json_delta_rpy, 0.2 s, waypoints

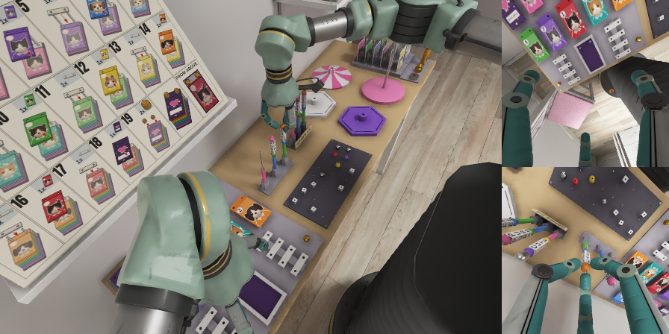R 598 -142 177, 0 0 -100, -5 100 0, 18, tips 0 -17 147, 15 8 147, -15 9 146. L 420 270 257, 0 0 -100, 0 -100 0, 142, tips 0 82 147, 71 -41 147, -71 -41 147. Camera 282 303 699, 45 -42 -79, -79 -59 -14

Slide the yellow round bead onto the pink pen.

{"right": {"position": {"x": 0.1, "y": 0.1, "z": 0.8}, "grip": 0.15, "thumb": {"thumb_x": 0.0, "thumb_y": -1.9, "thumb_z": 0.1}, "index": {"index_x": 0.7, "index_y": 0.6, "index_z": 0.0}, "middle": {"middle_x": -0.7, "middle_y": 0.6, "middle_z": 0.0}}, "left": {"position": {"x": 0.1, "y": 0.0, "z": 0.0}}}
